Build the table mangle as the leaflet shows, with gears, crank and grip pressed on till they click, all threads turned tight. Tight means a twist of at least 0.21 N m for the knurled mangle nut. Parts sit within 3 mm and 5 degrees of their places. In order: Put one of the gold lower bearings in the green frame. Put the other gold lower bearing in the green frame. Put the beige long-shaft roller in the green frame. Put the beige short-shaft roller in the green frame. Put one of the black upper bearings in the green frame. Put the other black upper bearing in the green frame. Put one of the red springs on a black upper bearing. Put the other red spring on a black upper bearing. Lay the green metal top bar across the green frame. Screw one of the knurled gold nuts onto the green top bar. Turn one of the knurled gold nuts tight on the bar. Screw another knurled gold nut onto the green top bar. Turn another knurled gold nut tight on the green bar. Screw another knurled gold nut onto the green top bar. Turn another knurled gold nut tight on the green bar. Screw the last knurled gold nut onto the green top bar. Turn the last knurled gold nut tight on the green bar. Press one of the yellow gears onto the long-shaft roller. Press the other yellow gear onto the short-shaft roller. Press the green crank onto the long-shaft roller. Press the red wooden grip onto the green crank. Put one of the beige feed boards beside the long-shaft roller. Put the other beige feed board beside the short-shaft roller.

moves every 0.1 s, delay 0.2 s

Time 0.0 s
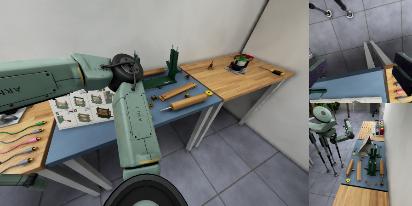C542 R420579262500600500401500483120e478542327

hold
R500497500
R500490500e500491500
R500484500e500483500
R500483500e500481501
R500488500e500487501
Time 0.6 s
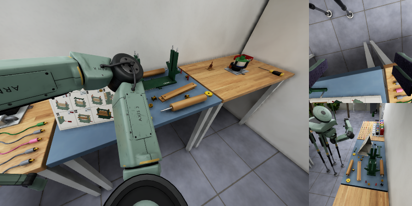C542 R420579262500600500401500483120e478541327

hold
hold
R502499503501503500500
R504497505501507500500
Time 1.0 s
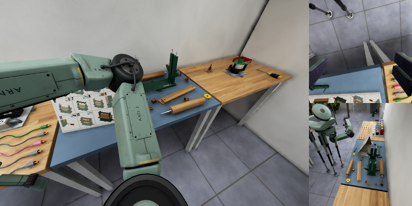C542 R420580262500600500401500483120e478542327

R507495509502512501500
R509493513503516501500
R511492514503518501500
R512492515503519501500
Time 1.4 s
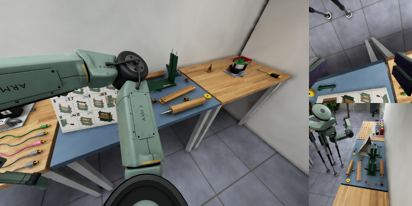C542 R423577266499600503400499500120e484539327

R511493515503518501500
R510493514503518502500
R511492514503519502500
R511492515503519502500
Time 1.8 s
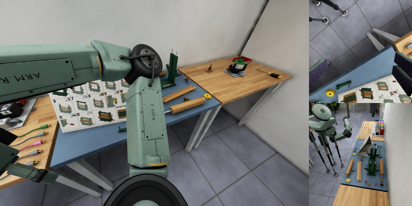C542 R428574272498600508404496528120e495534325

R511493515503518502500
R511493515503518502500
R511492514503518503500e519497496
R511492514503519503500e512505502
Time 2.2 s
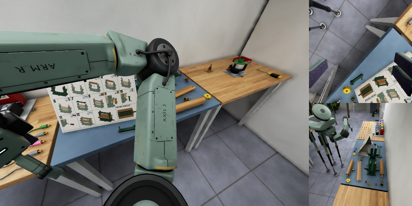C542 R433571279498599513416491554120e505530323

R510493515503518503500e513504501
R510493515503518503500e519498496
R511492514503518504500
R511492514503518504500
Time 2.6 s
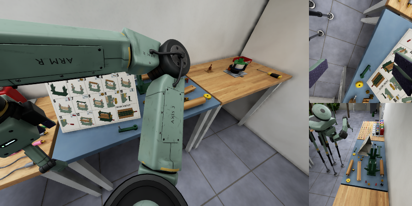C542 R438567285497598518436484575120e512531322

R511493514502518504500
R511493515502518504500
R511492514503518504500
R511492514503518505500
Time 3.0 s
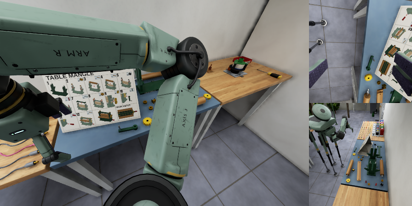C542 R443564291496597522460478589120e522529318

R511492515503518506500
R511493515502518505500
R511493515502518505500
R510493514503517506500
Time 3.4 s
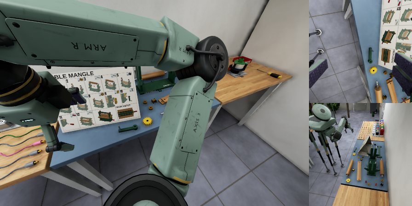C542 R448560298495596527489472595120e531527313

R511492514503518506500
R511492514502518506500
R511492515502518507500
R511492515502518507500
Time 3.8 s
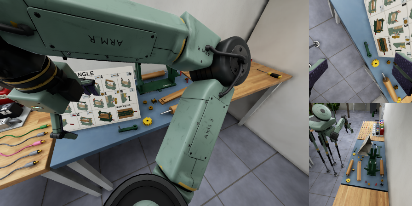C542 R453557304494595532517469594120e539527308

R511493515502517507500
R511492515503517507500
R511492514502517507500
R511492514502517507500
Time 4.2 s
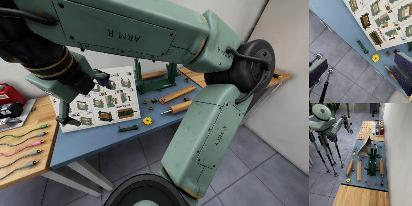C542 R458554311493593537545470584120e546527303

R511493515502517508500
R511493515502517508500
R511492515502517508500
R510492514502517508500
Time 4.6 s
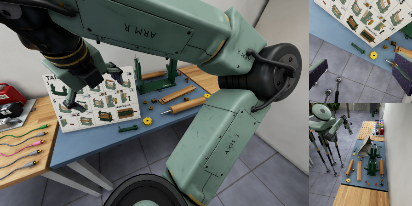C542 R463550317492591541569475568120e552527297

R511492514502517509500e510502491
R511493514502516509500
R511493515502517509500
R511492515502517509500
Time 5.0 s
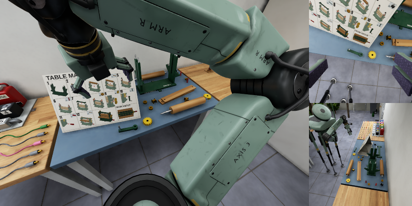C542 R467547324492589546587484547120e556527293

R511492514502516509500e507504495
R511493513502514509500e505512507
R508495510501511507500e503510508
R504497507501507504500
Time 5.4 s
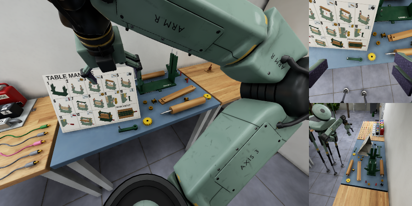C542 R472544330491586550597496524120e559530291

R502498503501504502500
hold
R500500500
hold
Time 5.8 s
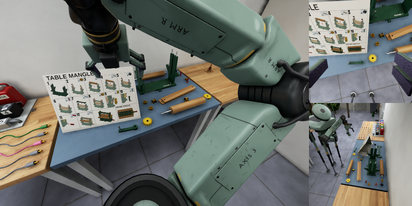C542 R474543332491585552599500517120e560531291

hold
B503497502
B507492504
B513486507
B518480511
B523475514
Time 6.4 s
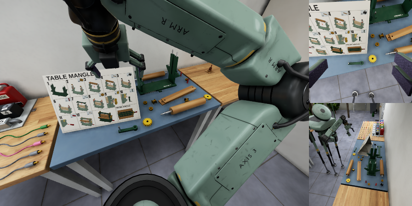C542 R474543332491585552599500517120e560531293

B526471516
B529467517
B532464519
B535462521
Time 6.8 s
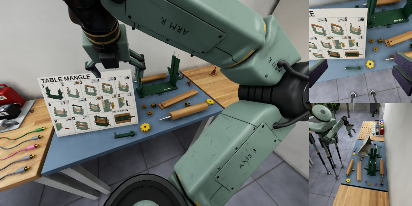C542 R474543332491585552599500517120e561531294

B536461522
B537460522
B537460522
B537461522
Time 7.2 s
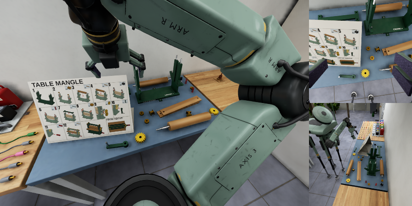C542 R474543332491585552599500517120e561531294

B534463520
B532465519
B529468517
B525472515
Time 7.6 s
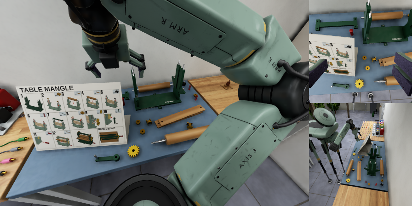C542 R474543332491585552599500517120e561531294

B520477512
B515483510
B511489507
B506494504
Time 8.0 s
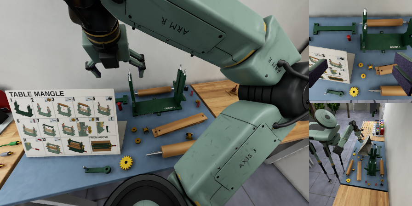C542 R474543332491585551599500517120e560531292

hold
hold
hold
hold
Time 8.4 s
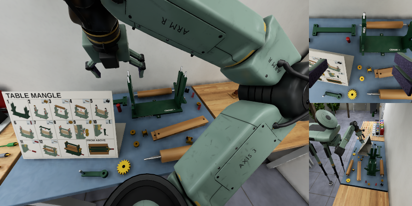C542 R474543332491585551599500517120e560531291

hold
R500500500
hold
hold
R502507499498500500460
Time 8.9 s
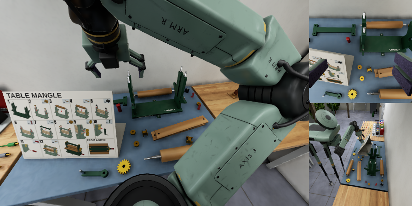C542 R474543332491585552599500517120e560531292

R504517499496499499460
R507531499493499498460
R510544498490499497460
R512552497488499497460
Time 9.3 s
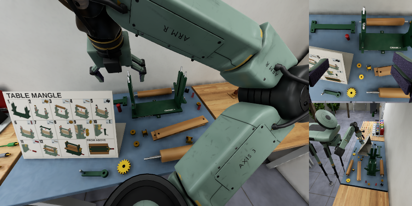C542 R475550331492588546598500518109e562534292

R513553497487498497460
R513554497487498497460e511530507
R512553497487498497460
R512553497487498497461
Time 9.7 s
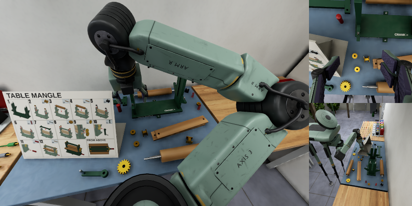C542 R481574330495596529598499521073e567546295

R512551497487498497500e509517498
R512551497488498498500e508509493
R512546498489499498500
R509535498492499498500
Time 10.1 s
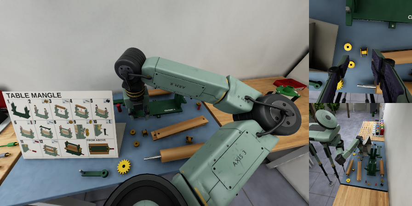C542 R486597329498600509597500524037e571554294

R505522499495499499500
R502509499
R501502500
hold
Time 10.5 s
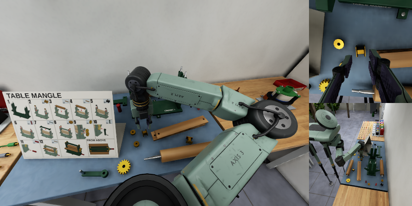C542 R489608328500600500597500525034e572559295

hold
R500507500500498500500
R500516500499495500500
R500527501500493499500
R500532501500494499500
